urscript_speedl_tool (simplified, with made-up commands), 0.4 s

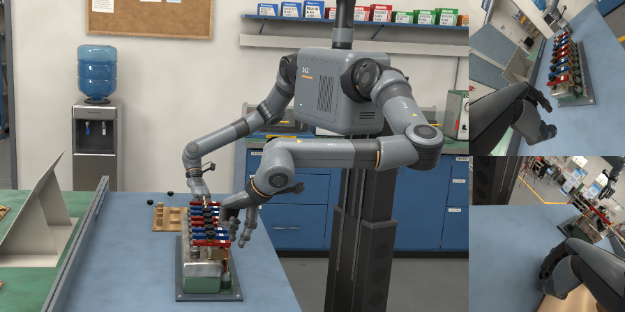R -86 702 2006, 0 100 0, 36 1 -93, 20, tips 17 27 124, 25 63 125, 6 64 125, -13 40 67. L 30 503 1263, -13 98 -11, 66 0 -75, 13, tips 16 -26 123, 25 -67 125, 6 -43 74, -13 -40 67. Base. Camera 719, 1 23 97, 100 -5 0

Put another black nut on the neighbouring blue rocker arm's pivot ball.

right: speedl(in_tool([0.000, 0.000, 0.000, 0.00, 0.00, 0.00]), a=5)
right: rq_move(247)
right: set_thumb([0.002, 0.024, -0.004])
right: set_index([-0.001, 0.002, -0.002])
right: set_middle([0.000, -0.011, -0.003])
right: set_ring([0.000, 0.000, -0.007])
left: speedl(in_tool([0.000, 0.000, 0.000, 0.00, 0.00, 0.00]), a=5)
left: rq_move(221)
left: set_thumb([0.000, 0.000, 0.000])
left: set_index([0.000, 0.000, 0.000])
left: set_middle([0.000, 0.000, 0.000])
left: set_ring([0.000, 0.000, 0.000])
set_base([0.000, 0.000, 0.000])
